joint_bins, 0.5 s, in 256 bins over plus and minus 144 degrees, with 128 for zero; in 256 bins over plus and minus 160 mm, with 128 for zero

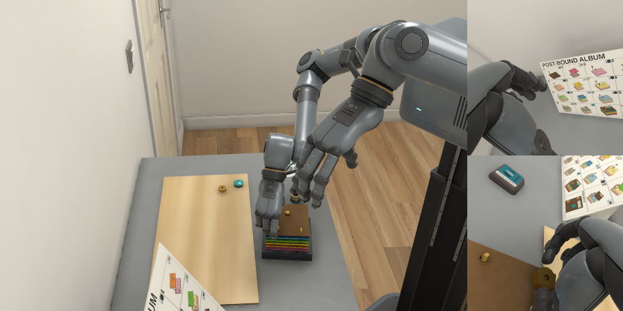R joints -4 62 -32 123 38 -44 14, 452 -230 940, -1 0 -100, 83 56 -1, 16, tips 17 23 108, 26 69 109, 6 43 70, -13 40 63. L joints 98 57 -64 86 -102 85 -129, 604 59 1367, 0 0 -100, -100 0 0, 96, tips 17 13 122, 29 -106 123, 6 -107 125, -18 -107 121. Torso joints 818. Base. Camera 1103 477 1858, -49 -66 -58, -79 61 -3

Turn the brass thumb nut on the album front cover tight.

148 130 121 116 174 114 66 43 128 128 128 128 128 128 128 128 130 128 128 129 128 128 128 128 128 128 128 255 128 128 128 128 128 128 128 128 128 128 128 128 128 128 128 128
